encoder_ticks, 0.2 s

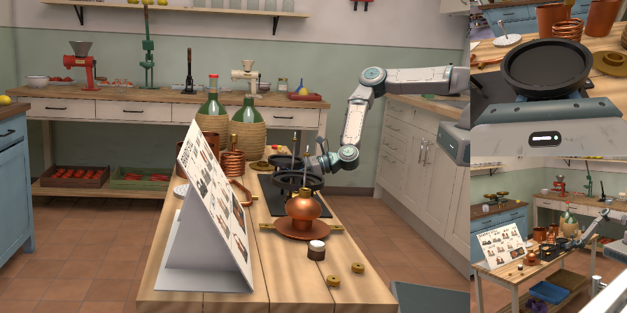R joints 20 91 46 99 -7 -65 129, 700 181 792, 93 17 -32, 19 -98 1, 49. Torso joints 589. Base. Camera 536 1678 1231, 22 -94 -25, -97 -24 5
2276,3085,2575,3175,1967,1308,3513,49,589,0,0,2048

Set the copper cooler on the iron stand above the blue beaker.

2290,3082,2571,3222,1959,1273,3511,49,589,0,0,2048
